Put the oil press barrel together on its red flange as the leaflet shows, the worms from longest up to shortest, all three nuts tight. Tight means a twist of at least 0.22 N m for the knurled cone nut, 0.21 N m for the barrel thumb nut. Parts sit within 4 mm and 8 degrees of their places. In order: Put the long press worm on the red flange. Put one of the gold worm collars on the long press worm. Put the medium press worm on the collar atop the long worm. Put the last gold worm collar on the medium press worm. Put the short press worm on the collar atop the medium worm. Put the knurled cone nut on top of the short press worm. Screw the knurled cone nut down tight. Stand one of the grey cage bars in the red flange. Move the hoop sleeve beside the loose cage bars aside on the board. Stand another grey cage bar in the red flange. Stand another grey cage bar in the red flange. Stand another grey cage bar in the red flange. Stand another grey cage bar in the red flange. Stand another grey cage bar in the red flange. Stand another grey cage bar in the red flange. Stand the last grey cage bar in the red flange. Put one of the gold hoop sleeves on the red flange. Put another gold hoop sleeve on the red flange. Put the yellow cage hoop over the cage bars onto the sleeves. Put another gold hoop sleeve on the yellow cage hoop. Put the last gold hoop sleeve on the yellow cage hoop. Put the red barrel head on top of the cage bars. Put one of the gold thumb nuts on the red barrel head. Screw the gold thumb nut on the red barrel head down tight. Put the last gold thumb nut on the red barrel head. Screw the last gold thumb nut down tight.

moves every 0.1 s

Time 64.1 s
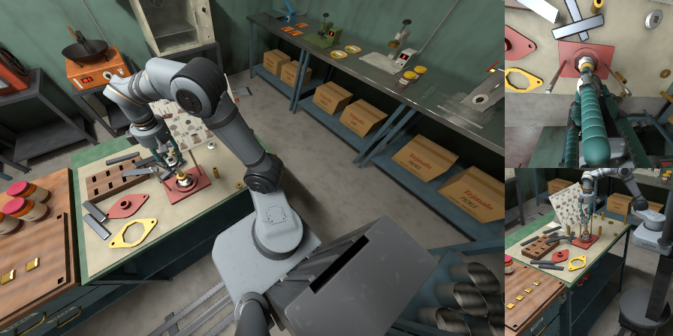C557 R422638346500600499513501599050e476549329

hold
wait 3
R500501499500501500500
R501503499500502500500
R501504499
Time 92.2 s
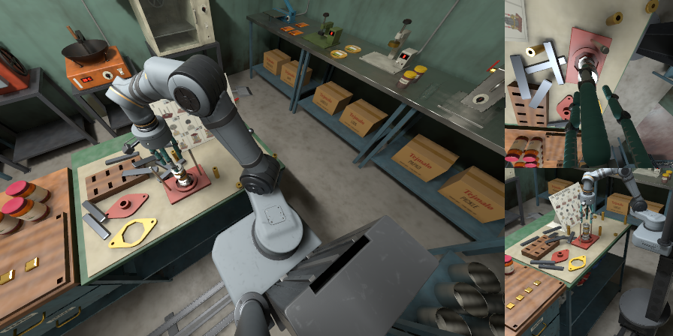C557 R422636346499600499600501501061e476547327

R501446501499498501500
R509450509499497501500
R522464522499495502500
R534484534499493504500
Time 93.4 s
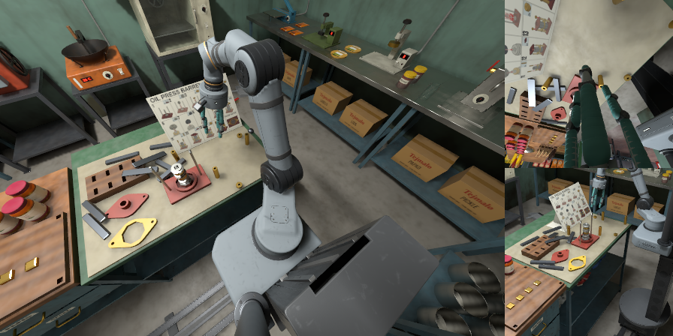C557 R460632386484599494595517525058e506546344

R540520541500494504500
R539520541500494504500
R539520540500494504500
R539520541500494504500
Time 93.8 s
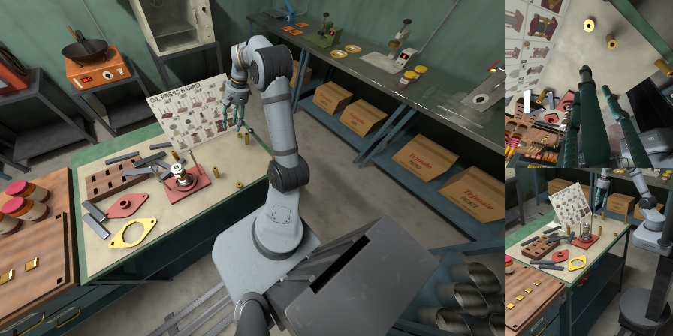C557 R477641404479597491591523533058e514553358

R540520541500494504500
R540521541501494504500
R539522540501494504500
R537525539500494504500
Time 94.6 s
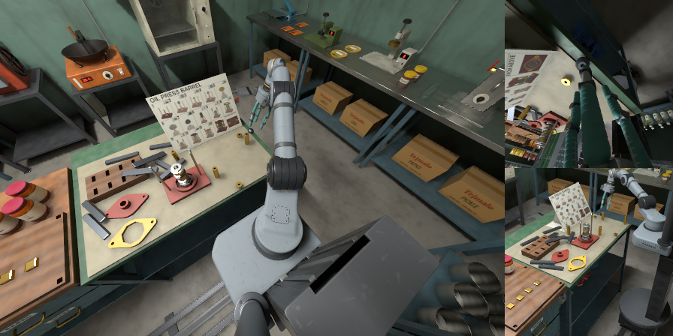C557 R506667435469594484581534548058e528589387

R502526507501499500500
R499515504
hold
R499501501
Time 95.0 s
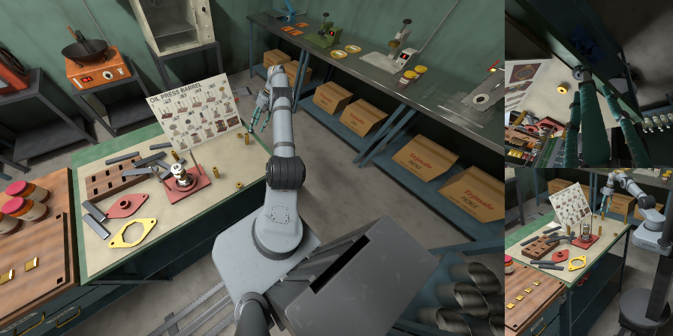C557 R506673436469594485581534549058e528596389

hold
hold
hold
R494502504499505500500
R488505507499510500500
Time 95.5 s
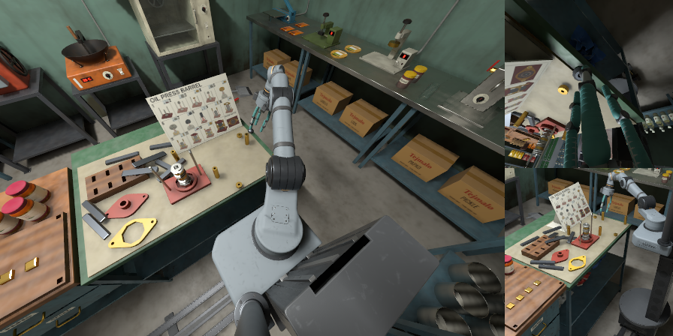C557 R505673437469594485582534546058e528597389

R485510507499511500500
R487512505499509500500
R491513502
R494512501
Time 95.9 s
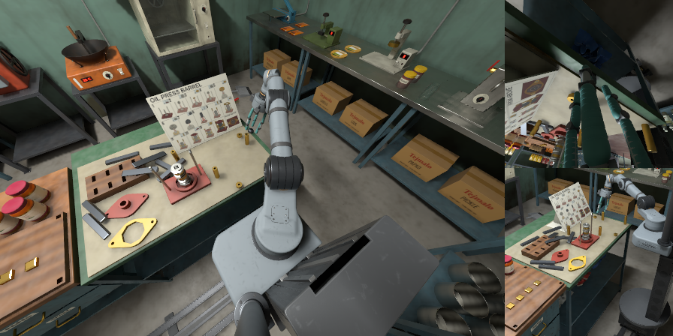C557 R500678438468594488587535535058e525599389

R497509500
R498506500
hold
hold
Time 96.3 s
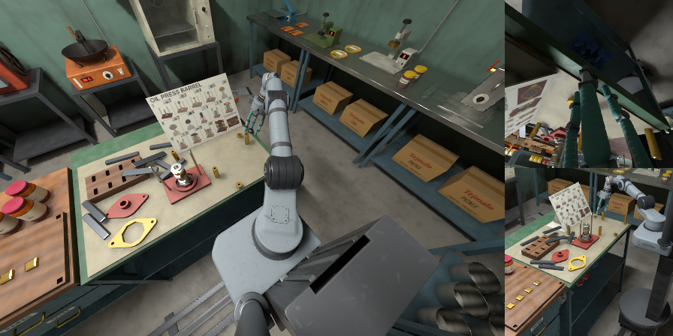C557 R499681438468594488587535535058e524600389

R500500500
R500500500500500500468
hold
hold
hold
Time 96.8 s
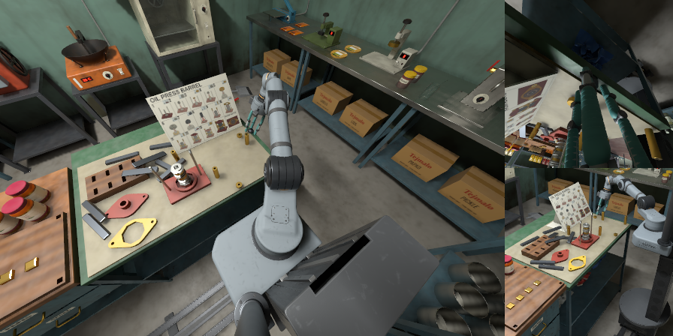C557 R499681438468594488587535535051e524600389

hold
hold
hold
hold
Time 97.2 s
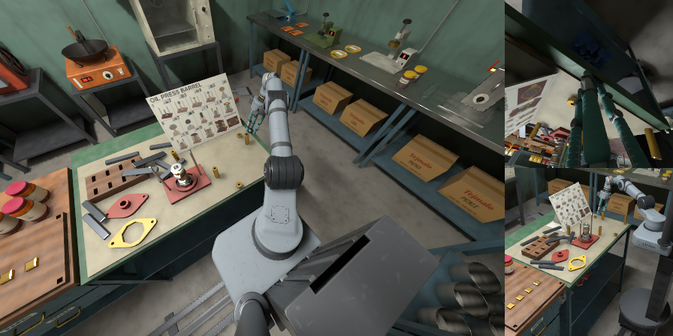C557 R499681438468594488587535535036e524600389

hold
hold
R502491500
R502482500
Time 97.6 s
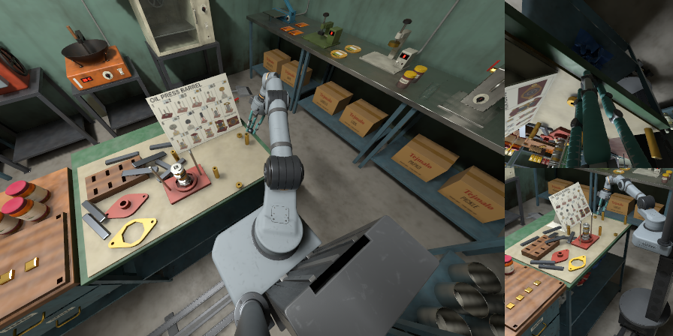C557 R499680438468594488587535535035e525599389

R494475494501496500500
R481473486503490500500
R468473478505480500500
R461475472507470500500
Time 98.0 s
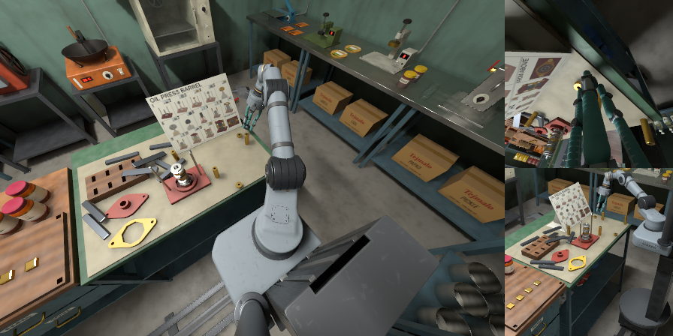C557 R492669433469594488580533550035e521585385

R457476470508466500500
R456476470507467500500
R456476469507469500500
R455477469507469500500e474481479
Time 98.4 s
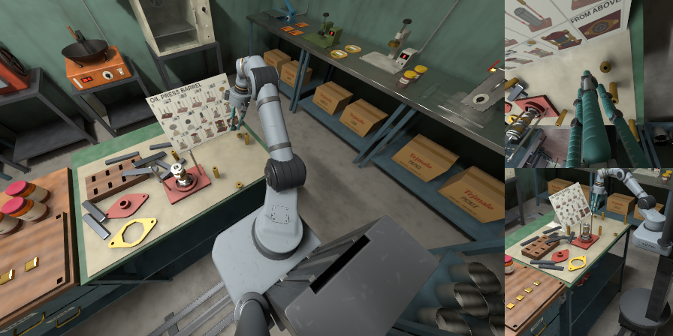C557 R473659420476596486546524586035e509572376

R455477469507469500500
R455477470507469500500
R454477470507469501500
R455477470507468500500
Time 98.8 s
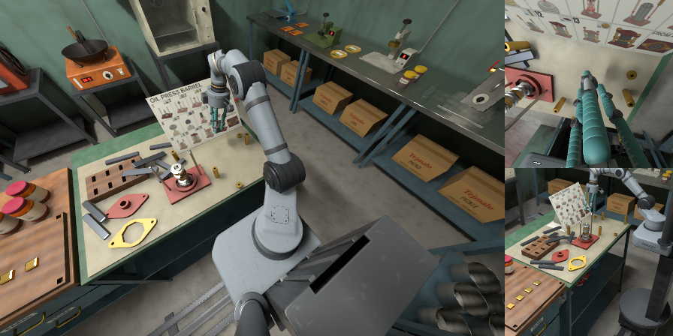C557 R454649407482598488501513599035e497565366

R456477470507469500500
R455477470508469500500
R457477467508468500500
R460476464508468500500
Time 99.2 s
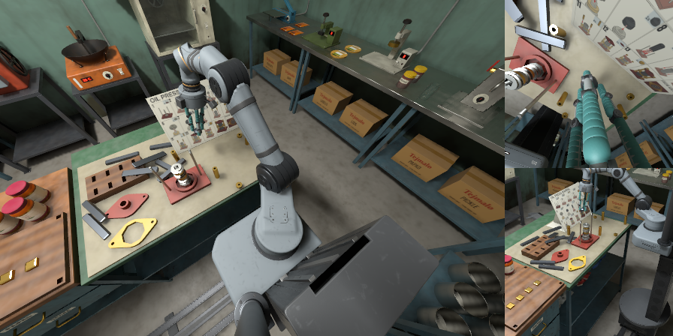C557 R437640395486599491460503592035e485560356

R467475460507468500500
R474475455505467499500
R482476451504466498500
R488477448503467498500
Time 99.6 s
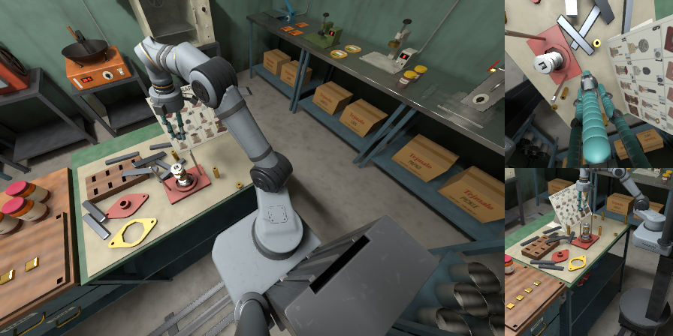C557 R423628373491599495417495556035e479554344

R492477446503468498500
R494479446503468497500
R494487451503467497500
R495499459502468497500
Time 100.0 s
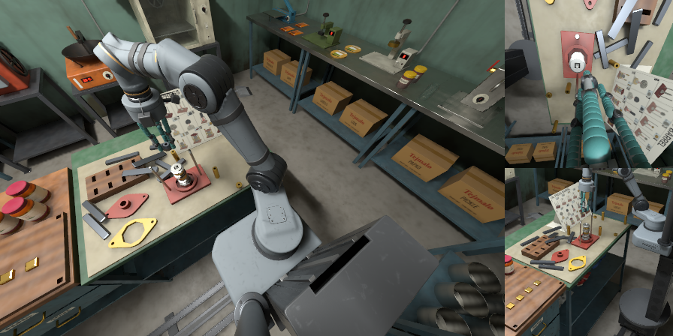C557 R420620351495600498401496509035e479548331

R496512470501476497500e496503489
R497522480500484498500
R499529490500489499500
R500530496500492500500
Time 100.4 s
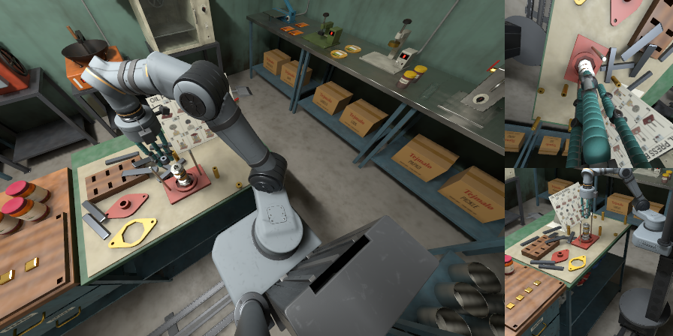C557 R419628341499600499402499480035e477550328

R500524498500494500500
R500517500500496500500
R500509500
R500503500
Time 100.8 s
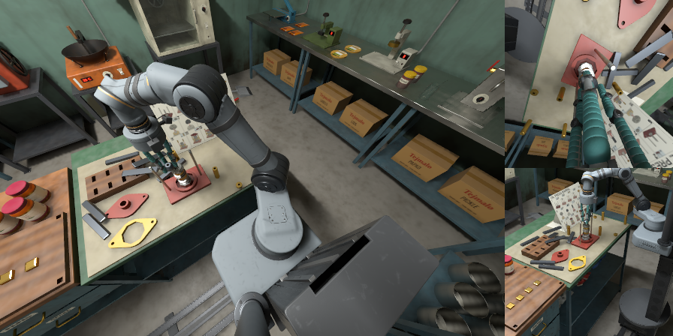C557 R419637341500600498403500474035e476552328

hold
hold
hold
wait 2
R503501507499500499500
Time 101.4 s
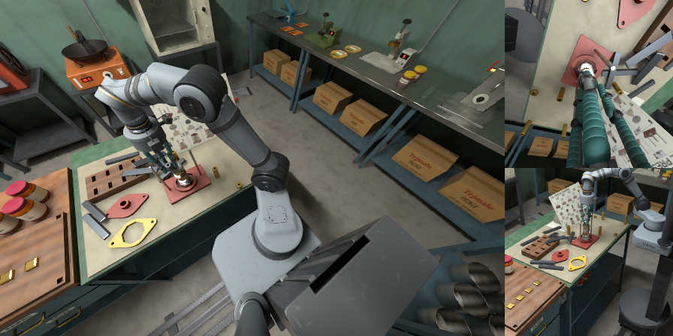C557 R419637341500600498403499474035e476552328

R506503512498499499500
R507504513497499499500
R506505510498500499500
hold
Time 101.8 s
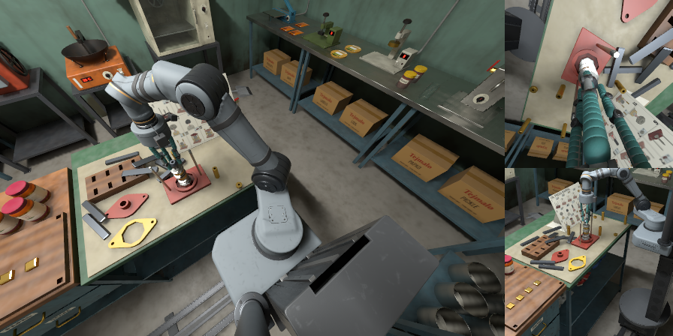C557 R422638346501600495404500474035e476553331

hold
hold
R500500500
hold
R500502500
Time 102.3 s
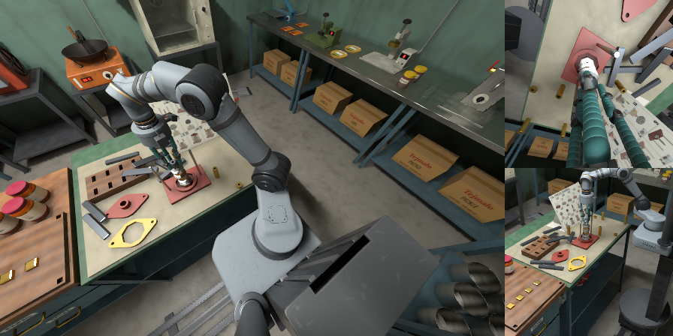C557 R422639346502600495404500474035e476553332

R500503500
R500504499
R500504499
R500504499
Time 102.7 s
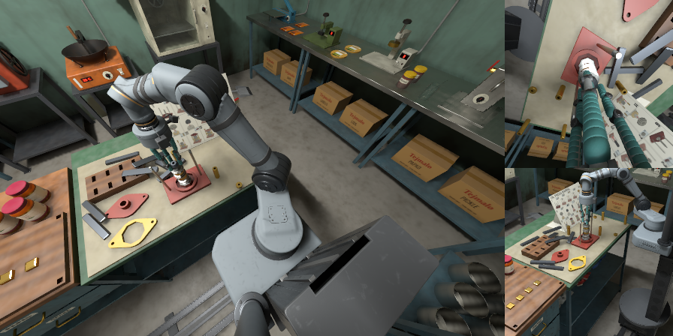C557 R422641346502600495404500474035e476553332

R499505500
R499505500
R499504500
R500500500500500500500
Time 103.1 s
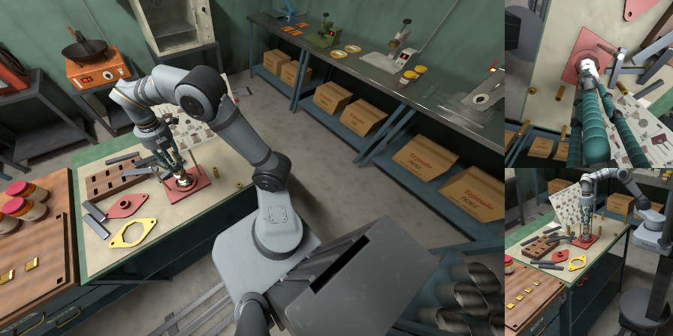C557 R422642346502600495404501474035e475554332

R499500500
hold
hold
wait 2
R499500500500500500514
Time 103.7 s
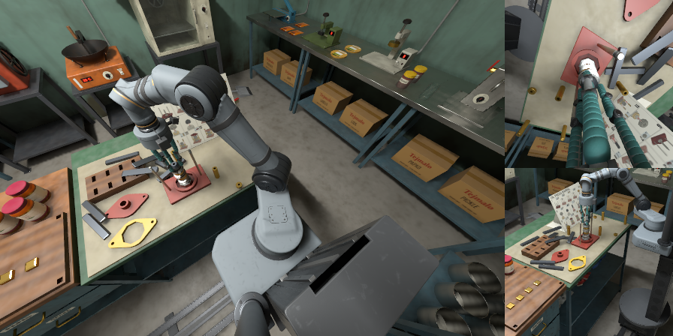C557 R422642346502600495404501474035e475554332

R499500499500500500513
hold
hold
hold
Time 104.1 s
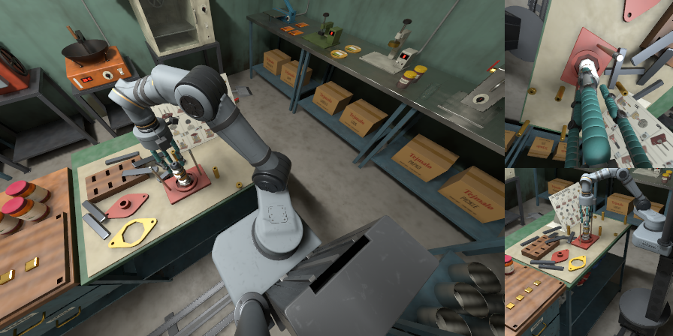C557 R422642346502600495404501474048e475554332

hold
hold
R501501500502500500500
R501501499504500501478
R500501499503500502500
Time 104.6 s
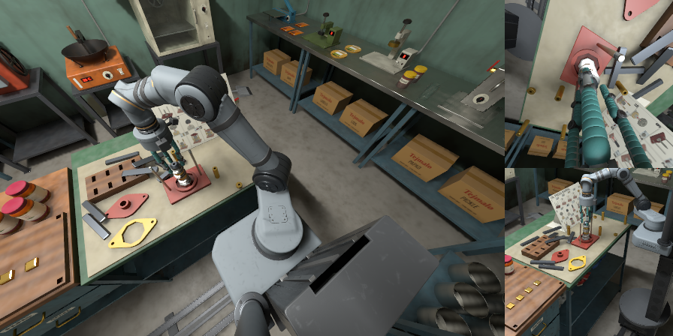C557 R422642345501600498404501474048e476553331

hold
hold
hold
hold
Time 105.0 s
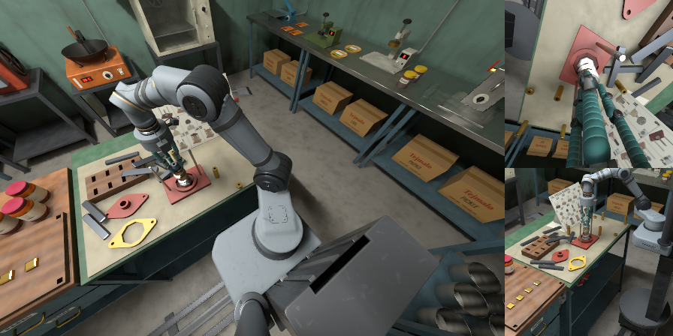C557 R422643345500600499403500474036e477553330

hold
hold
hold
hold
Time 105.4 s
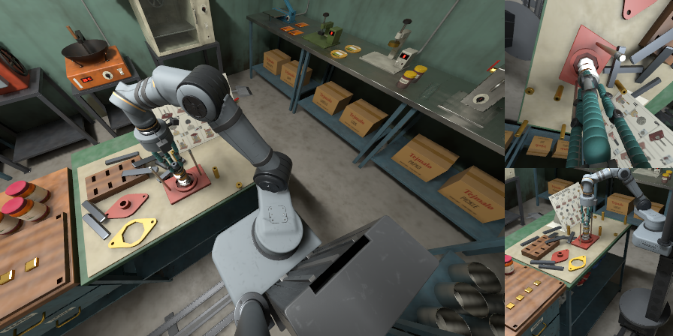C557 R422643346500600499404500474035e477553330

R500500499500513500500
R500500499500527500500
R500500498500539500500
R499500498500547500500
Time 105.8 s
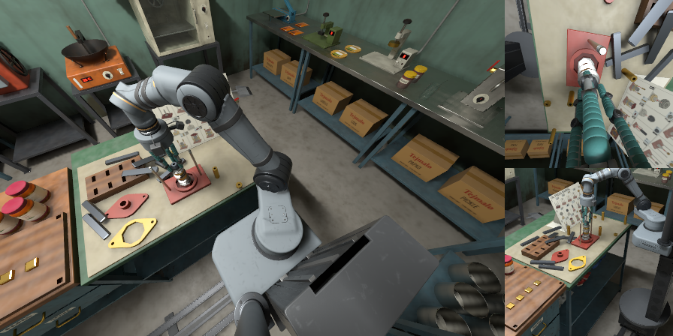C557 R422643346500600499402500518035e477553330

R499500498500551500500
R499500498499551500500
R499500499499551500500
R499500499499551500500
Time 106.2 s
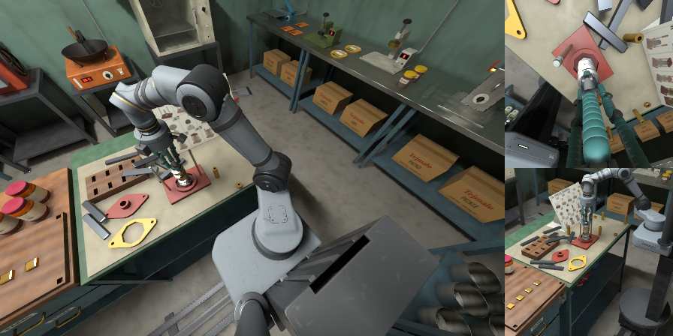C557 R422643346500600499442501581035e477553330

R499500499499551500500e500505502
R499500499499552500500
R499500499499552500500
R498500499499551500500
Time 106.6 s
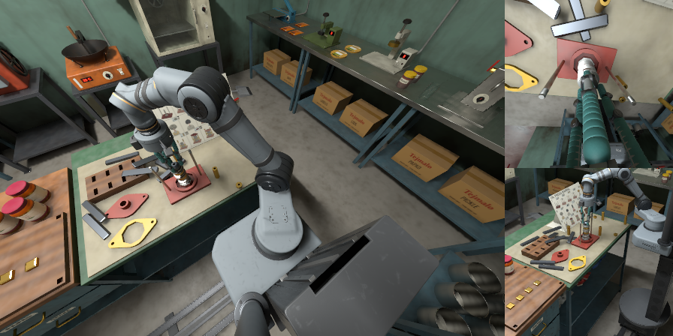C557 R422643346501600499516501599035e477554330

R498500499500551500500
R498500499500551500500
R498500499499551500500
R499500500500551500500
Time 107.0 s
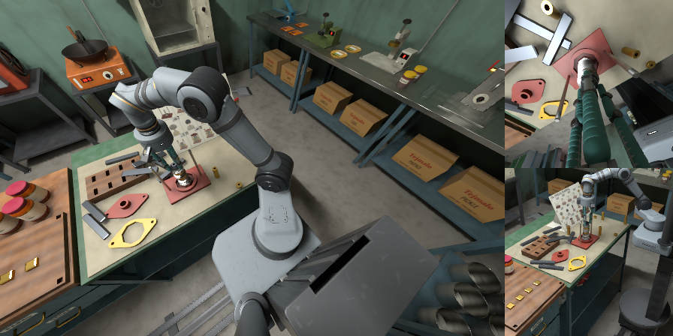C557 R422643345501600499580500560035e477554330

R499500500500551500500
R499500500500551500500
R499500500500552500500e500504501
R499500500500552500500
